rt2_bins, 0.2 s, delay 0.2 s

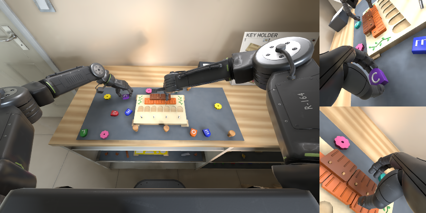R 573 -36 61, 0 0 -100, 100 4 0, 48, tips 13 8 104, 21 70 105, 5 69 105, -9 35 50, -19 34 44. L 586 200 35, 0 0 -100, -24 97 0, 31, tips 13 -19 104, 20 -62 105, 5 -62 105, -8 -34 52, -17 -33 48. Base. Head 0 54. Camera 129 2 564, 59 0 -81, 0 -100 0

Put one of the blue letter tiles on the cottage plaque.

0 97 98 128 129 129 197 105 128 128 128 128 128 128 128 128 128 128 128 129 128 128 128 121 109 133 129 128 159 205 128 127 128 128 128 128 128 128 128 128 128 128 128 128 127 128 128 128 128 128
